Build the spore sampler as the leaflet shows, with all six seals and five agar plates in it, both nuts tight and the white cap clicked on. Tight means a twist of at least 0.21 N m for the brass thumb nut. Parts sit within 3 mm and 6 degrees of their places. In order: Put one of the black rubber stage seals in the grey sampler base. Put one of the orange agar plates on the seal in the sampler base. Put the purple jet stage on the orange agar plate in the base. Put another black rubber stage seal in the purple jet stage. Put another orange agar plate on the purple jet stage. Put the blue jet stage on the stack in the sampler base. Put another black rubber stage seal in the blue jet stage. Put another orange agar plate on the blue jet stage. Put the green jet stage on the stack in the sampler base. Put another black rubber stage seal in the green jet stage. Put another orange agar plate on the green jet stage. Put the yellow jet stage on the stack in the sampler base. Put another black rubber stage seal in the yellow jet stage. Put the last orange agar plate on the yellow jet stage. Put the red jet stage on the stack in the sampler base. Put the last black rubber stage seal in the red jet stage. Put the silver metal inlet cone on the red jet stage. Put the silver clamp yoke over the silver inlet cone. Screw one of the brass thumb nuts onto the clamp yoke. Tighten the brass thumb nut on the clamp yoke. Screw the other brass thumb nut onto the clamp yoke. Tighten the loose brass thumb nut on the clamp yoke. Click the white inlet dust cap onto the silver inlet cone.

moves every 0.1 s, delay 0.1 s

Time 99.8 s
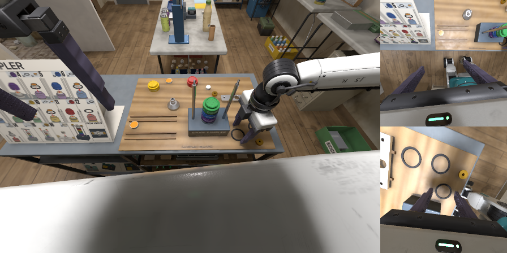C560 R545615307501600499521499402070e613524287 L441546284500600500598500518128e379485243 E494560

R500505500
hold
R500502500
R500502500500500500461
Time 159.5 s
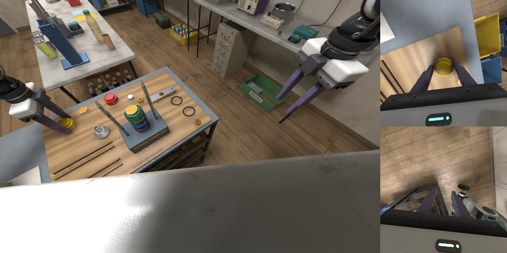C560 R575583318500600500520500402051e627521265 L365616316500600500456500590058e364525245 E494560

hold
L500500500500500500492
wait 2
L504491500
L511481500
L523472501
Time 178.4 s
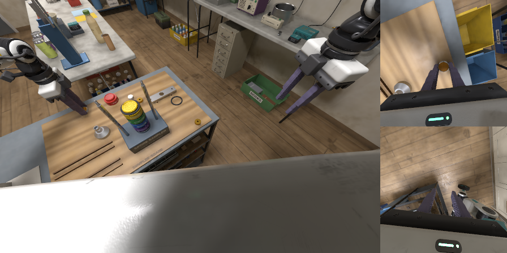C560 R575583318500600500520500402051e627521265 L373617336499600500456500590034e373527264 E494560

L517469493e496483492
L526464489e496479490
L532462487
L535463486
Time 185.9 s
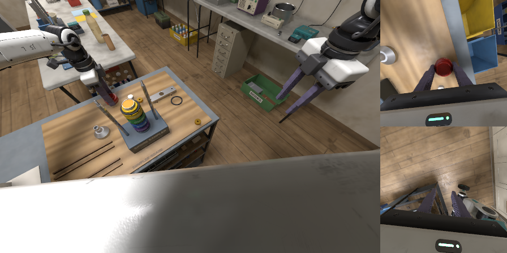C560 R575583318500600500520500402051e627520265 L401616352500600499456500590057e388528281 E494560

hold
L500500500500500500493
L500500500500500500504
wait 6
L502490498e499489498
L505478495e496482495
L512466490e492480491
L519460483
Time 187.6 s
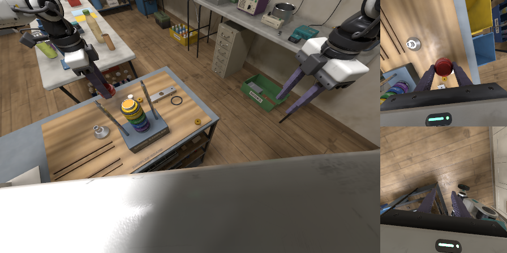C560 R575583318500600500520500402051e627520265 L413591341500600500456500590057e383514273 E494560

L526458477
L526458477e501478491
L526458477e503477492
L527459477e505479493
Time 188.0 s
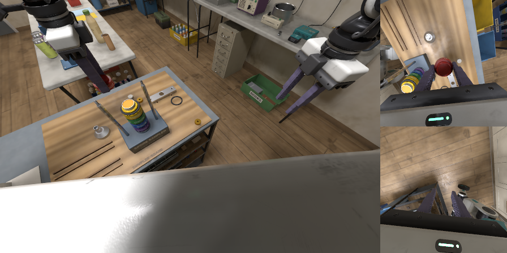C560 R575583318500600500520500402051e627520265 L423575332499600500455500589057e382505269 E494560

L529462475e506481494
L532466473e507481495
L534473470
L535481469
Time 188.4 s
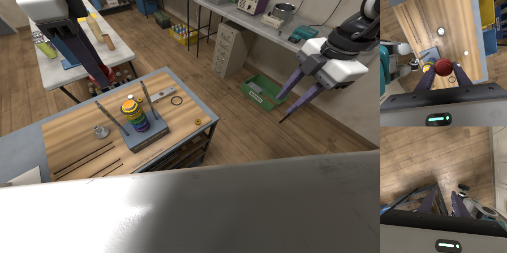C560 R575583318500600500520500402051e627521265 L438557320500600500455500589057e385496266 E494560

L531492473
L524502479
L515511488
L506515495
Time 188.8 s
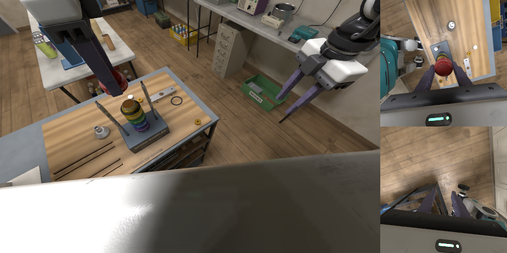C560 R575583318500600500520500402051e627521265 L450555309499600500455500589057e388491266 E494560

L501510499
L500503500
hold
hold
hold
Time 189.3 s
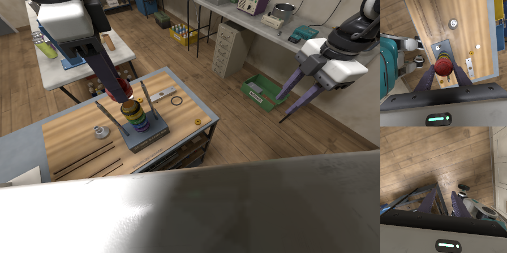C560 R575583318500600500520500402051e627521265 L451559308500600499455501589057e388493267 E494560

L500507500
L500516500
L499523500e498505501
L499525500
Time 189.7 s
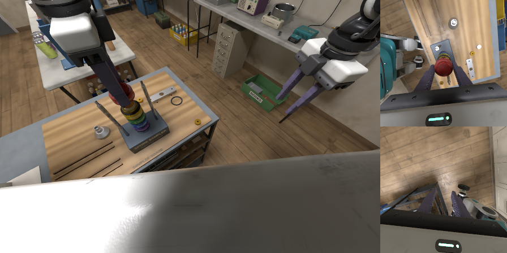C560 R575583318500600500520500402051e627521265 L451563308500600499455501589057e388494268 E494560

L500519500
L500513500
L500510500
L500508500501500500513
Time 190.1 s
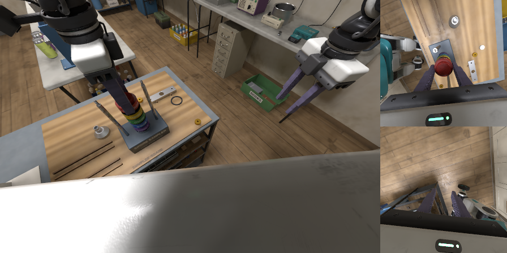C560 R575583318500600500520500402051e627520265 L451571308500600499455500589057e387496269 E494560

L500504500
L500501500
hold
hold
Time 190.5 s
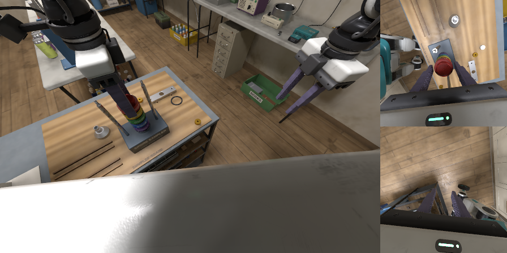C560 R575583318500600500520500402051e627520265 L451573308500600500455500589070e387497269 E494560

hold
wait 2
L500490500
L500479500
L500473504500502500500
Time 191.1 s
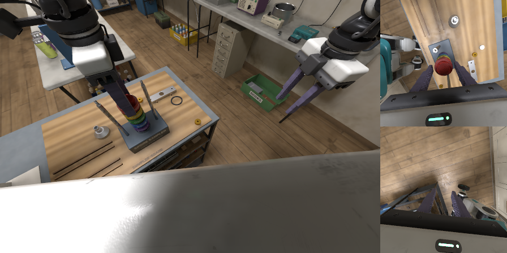C560 R575583318500600500520500402051e627520265 L451570308500600500455500589070e387497269 E494560

L500474511499505500500
L501481522499510500500
L501490532500515500500
L502500536500517500500e517503517
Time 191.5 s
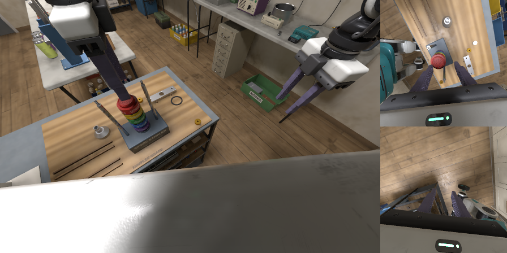C560 R575583318500600500520500402051e627520265 L451560315500600499466500594070e390494270 E494560

L504508537500518500500
L509517536501518500500
L514525535501518500500
L520532532501517500500
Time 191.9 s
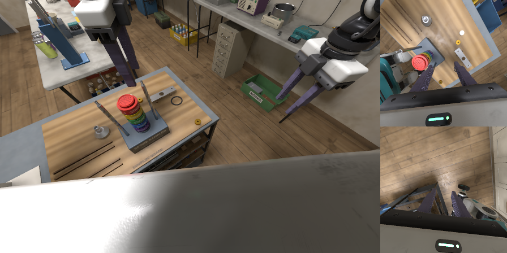C560 R575583318500600500520500402051e627520265 L454565331500600499493501600070e398498279 E494560

L525537528501516500500
L528539524501515500500
L530539521501515500500
L530540519502515500500
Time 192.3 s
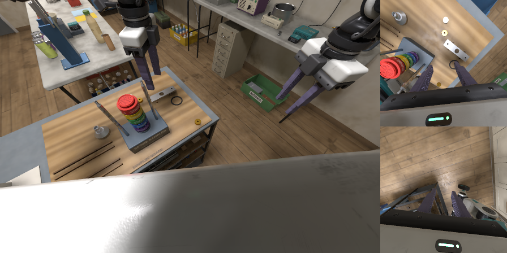C560 R575583318500600500520500402051e627521265 L464581343499600499517502598070e411508289 E494560

L529541518502514499500
L527540516501513499500
L523538513501511500500
L514531508501507500500
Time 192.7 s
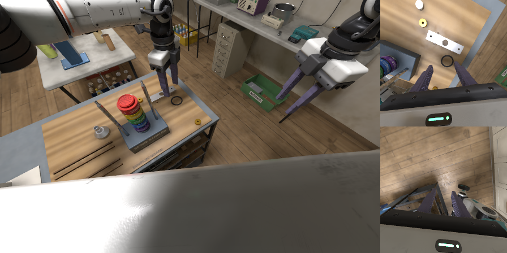C560 R575583318500600500520500402051e627520265 L477599351500600499538501593070e425519296 E494560

L506521504
L502510502
hold
hold
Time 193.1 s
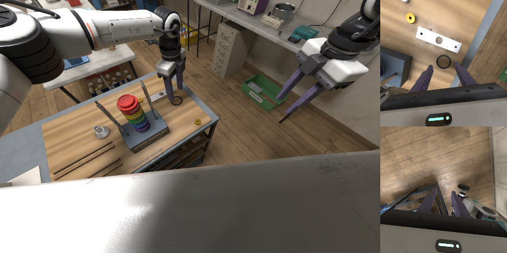C560 R575583318500600500520500402051e627521265 L479606352500600500541501591070e430526297 E494560

L500500500
hold
hold
L500507500500501500500
L499515500500503500500
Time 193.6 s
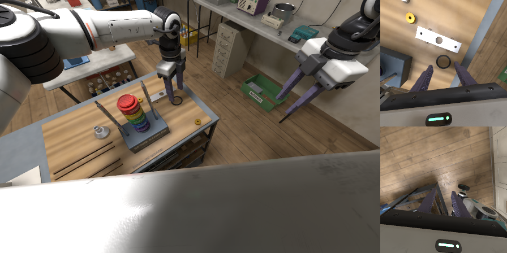C560 R575583318500600500520500402051e627521265 L479606352500600500541500591070e430525297 E494560

L499522500500504500500
L499524501500504500500
L500518501
L500511500
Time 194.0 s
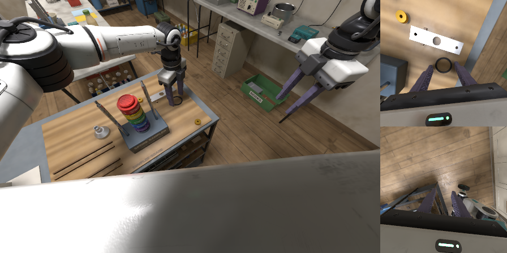C560 R575583318500600500520500402051e627521265 L479616353500600500546501589070e431530298 E494560

L500505500
hold
hold
L500502500500500500461
hold
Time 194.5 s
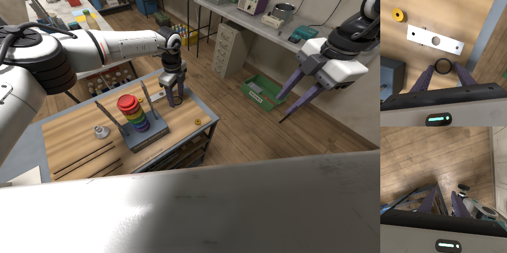C560 R575583318500600500520500402051e627521265 L479618353500600500547500588070e431532298 E494560

hold
hold
hold
hold
hold
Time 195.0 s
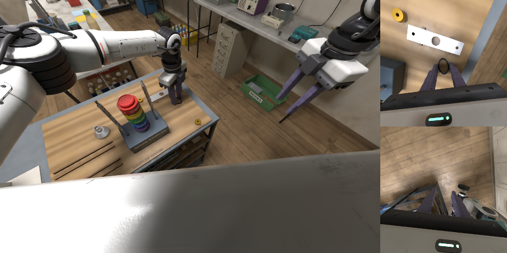C560 R575583318500600500520500402051e627521265 L479618353500600501547500588032e431532298 E494560

hold
hold
hold
Re500500500 L498491498500498500500e497490500
L496480496500496500500
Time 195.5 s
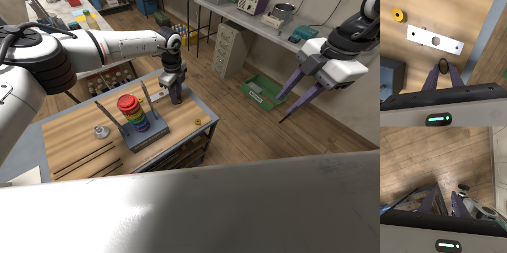C560 R575583318500600500520500402051e627521265 L479617353500600500546500589032e431532298 E494560

L492465492500493500500
L489457487500489500500
L487452486500486500500
L486451484499485500500
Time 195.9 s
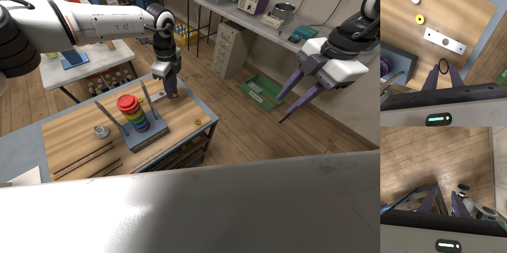C560 R575583318500600500520500402051e627520265 L475601348500600501534499594032e424522296 E494560

L485452484499485500500
L484452483499485500500
L484452482499484500500
L484452482499484500500e484471484
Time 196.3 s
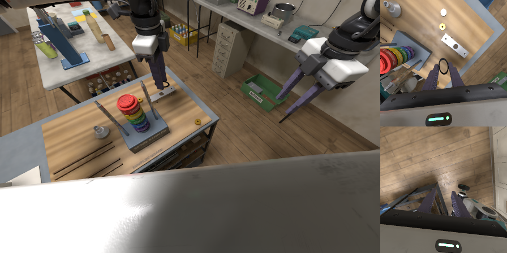C560 R575583318500600500520500402051e627520265 L468580341500600501511499599032e414509291 E494560

L484453480499484500500
L483455478499484500500
L483458474499484500500
L482462469499483501500
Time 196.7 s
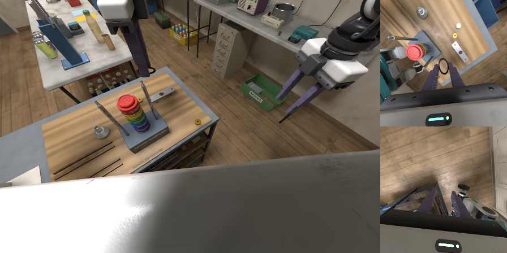C560 R575583318500600500520500402051e627521265 L461560332500600501486499599032e406497283 E494560

L482471462499483501500
L482482458499484500500e474487472
L484496463499486500500e476493475
L488507470499490500500e481499482
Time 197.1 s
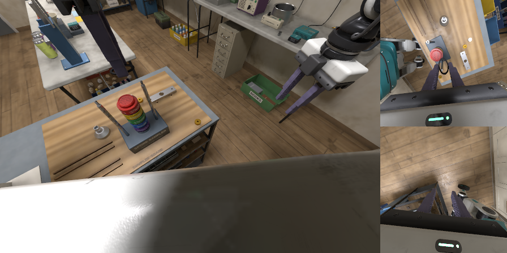C560 R575583318500600500520500402051e627521265 L453549315500600501462499593032e395490271 E494560

L494513482499494500500
L498515493
L499511498
hold
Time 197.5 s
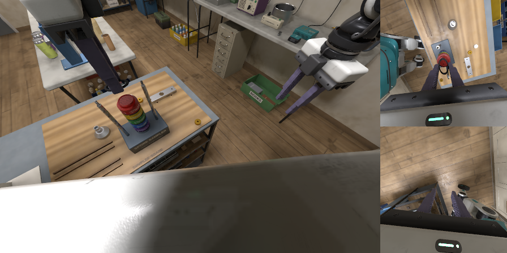C560 R575583318500600500520500402051e627521265 L451554308500600500455500589032e389491266 E494560

hold
hold
hold
L500507500
L500515500
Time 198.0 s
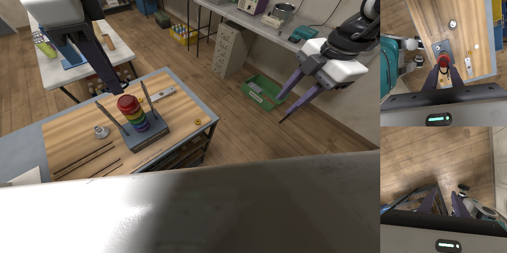C560 R575583318500600500520500402051e627521265 L451555308500600500455500589032e389491266 E494560

L500520501
L500522501
L500518500
L500511500500500500529
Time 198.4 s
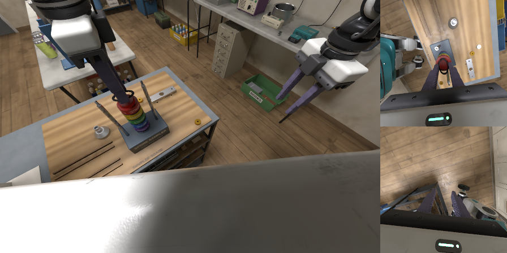C560 R575583318500600500520500402051e627520265 L451563308500600500455500589032e388494268 E494560

L500505500
hold
hold
hold
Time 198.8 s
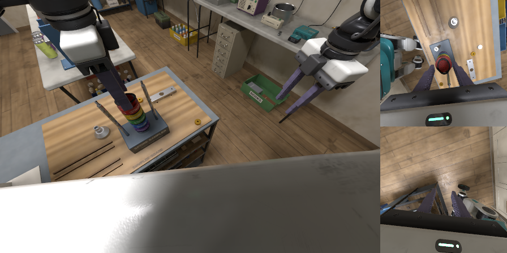C560 R575583318500600500520500402051e627520265 L451566308500600500455500589061e387495268 E494560

hold
hold
L500498500
L500497500500500500489
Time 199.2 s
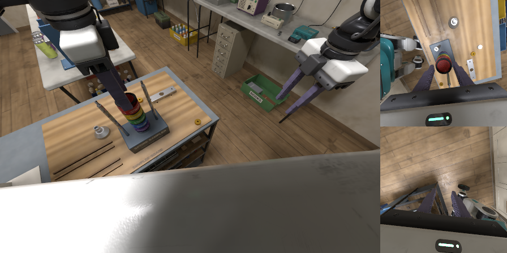C560 R575583318500600500520500402051e627520265 L451566308500600500455500589061e387495268 E494560

hold
hold
hold
hold
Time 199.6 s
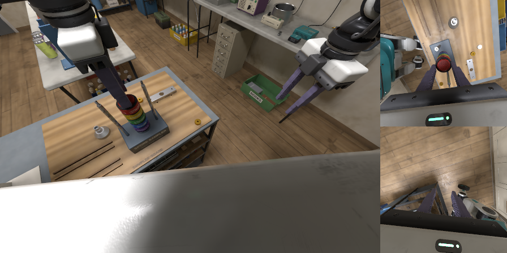C560 R575583318500600500520500402051e627521265 L451565308500600500455500589050e387495268 E494560

L500503500
L500507500
L500507500
L500506500
hold
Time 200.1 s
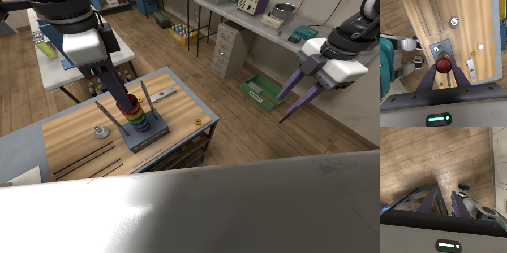C560 R575583318500600500520500402051e627521265 L451567308500600500455500589050e387496269 E494560

hold
L499491501
L496482504
L486480510500498500500e498494493
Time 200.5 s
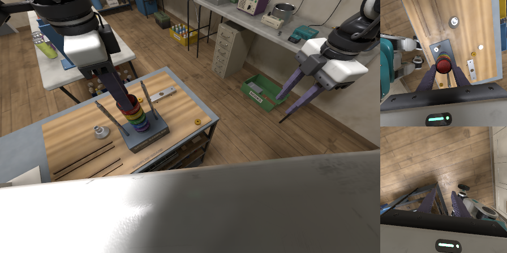C560 R575583318500600500520500402051e627521265 L451566308500600500455500589050e387496268 E494560

L475485516500497500500e494498492
L465496520500497500500e489506492
L460507518500497500524
L459519510500496500500
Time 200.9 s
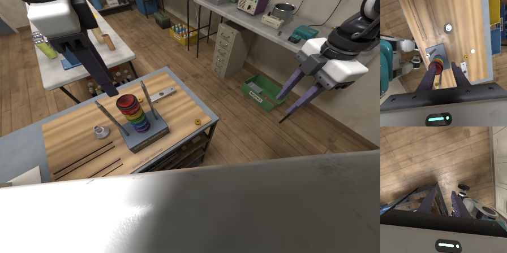C560 R575583318500600500520500402051e627521265 L443560314500600500452500588050e384496265 E494560

L460529501500495501500
L462536492500496501500
L464538487500497500500
L467540485500497500500e479521476
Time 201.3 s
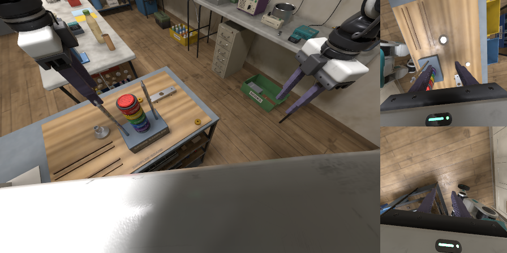C560 R575583318500600500520500402051e627520265 L423572315500600499447501584074e375504258 E494560

L470541485500497501500e483519478
L473541486500498501500e485520479
L477540488500498500500e488519482
L486532493e493514490
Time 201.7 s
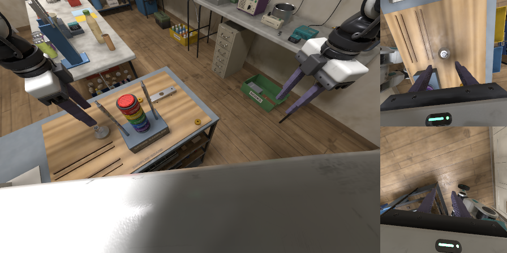C560 R575583318500600500520500402051e627521265 L409590309500600499443500582074e367514248 E494560

L495521497e498507498
L499511499e499502499
hold
hold
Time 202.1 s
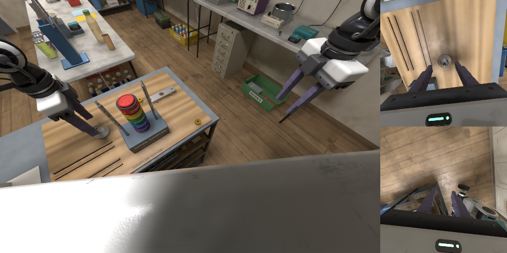C560 R575583318500600500520500402051e627520265 L405601307500600499442501582074e365518245 E494560

hold
hold
L500509501
L499520502
L499529502
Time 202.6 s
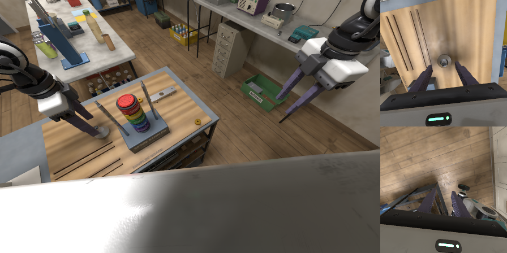C560 R575583318500600500520500402051e627520265 L405602307500600499442500582074e365518246 E494560

L500533501
L501526500501500500500
L500516500
L500507500
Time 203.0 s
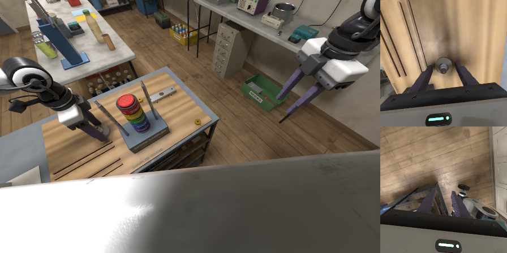C560 R575583318500600500520500402051e627520265 L405614307500600499442501582074e366522249 E494560

L500502500
hold
L500500500500500500478
hold
hold
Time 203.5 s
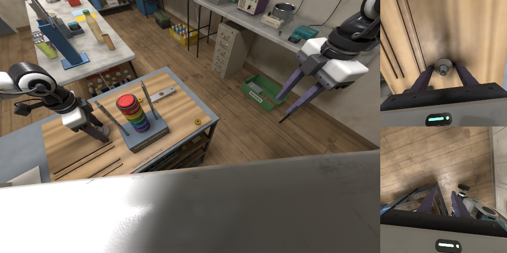C560 R575583318500600500520500402051e627520265 L405617307500600500442500582074e366523249 E494560

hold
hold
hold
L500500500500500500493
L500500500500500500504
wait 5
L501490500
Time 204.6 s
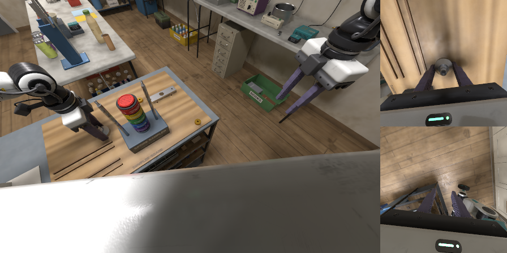C560 R575583318500600500520500402051e627520265 L405617307500600500442500582057e366523249 E494560

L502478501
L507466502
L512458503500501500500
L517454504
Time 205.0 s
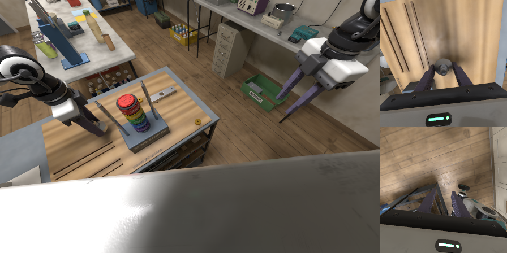C560 R575583318500600500520500402051e627520265 L406608308500600500442500581057e365521248 E494560

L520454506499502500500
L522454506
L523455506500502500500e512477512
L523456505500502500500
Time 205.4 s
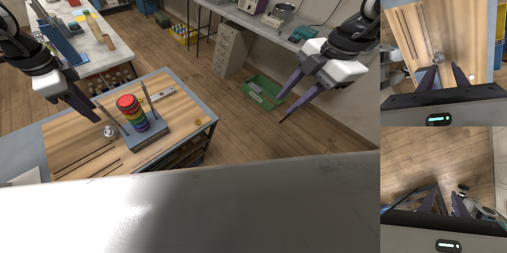C560 R575583318500600500520500402051e627520265 L416585311500600500444500583051e368513252 E494560

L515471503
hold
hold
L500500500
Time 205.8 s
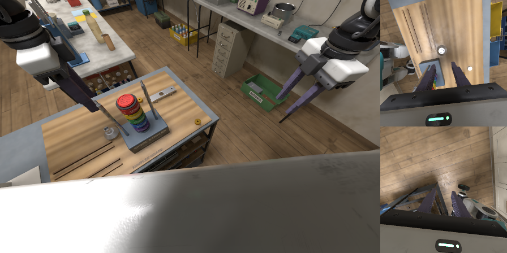C560 R575583318500600500520500402051e627520265 L421575312500600500445500584051e372507255 E494560

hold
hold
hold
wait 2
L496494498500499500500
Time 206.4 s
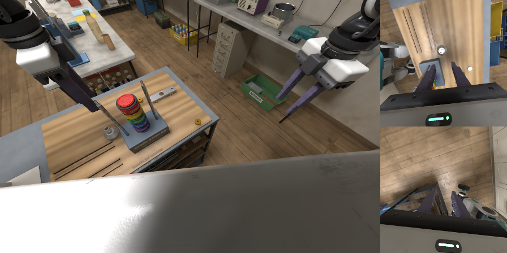C560 R575583318500600500520500402051e627520265 L422574312500600500445500584051e372507255 E494560

L491490495500497500500
L486493492500494500500
L483502490500492500500
L483514491500491500500
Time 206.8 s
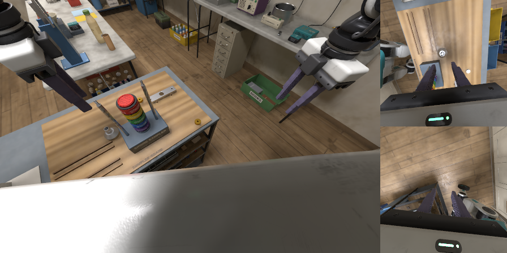C560 R575583318500600500520500402051e627520265 L417572309500600500440500580051e370507252 E494560

L486525493500490500523
L493536497500488501500
L499543499500488501500
L502542501500489500500e500508505
